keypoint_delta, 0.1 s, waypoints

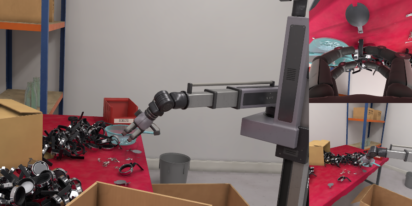R -83 544 1804, -60 77 22, -35 0 -94, 19, tips 18 -18 130, 18 18 131, -18 18 130, -18 -18 130. Camera 606, 1 20 98, 100 -7 0

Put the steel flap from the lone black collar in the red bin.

R499499499503502502501502494t500500501i500500500m500501500r500499500
